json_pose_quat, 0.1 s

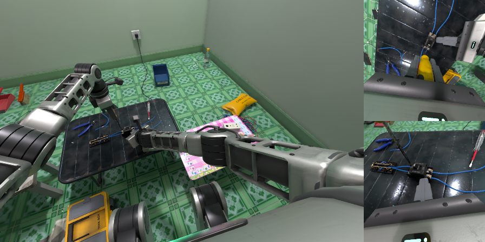R 566 120 301, 67 43 -60, 54 -84 0, 0. L 600 178 427, 2 0 -100, -95 -32 -2, 27. Base. Head -15 50. Camera 114 -19 889, 62 -16 -77, -25 -97 0
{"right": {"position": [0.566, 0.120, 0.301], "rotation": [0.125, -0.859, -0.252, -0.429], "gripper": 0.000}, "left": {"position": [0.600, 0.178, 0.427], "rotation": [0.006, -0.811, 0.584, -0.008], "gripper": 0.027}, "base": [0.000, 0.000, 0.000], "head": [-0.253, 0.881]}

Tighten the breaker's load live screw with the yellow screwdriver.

{"left": {"position": [0.599, 0.178, 0.420], "rotation": [0.006, -0.808, 0.589, -0.008], "gripper": 0.000}}
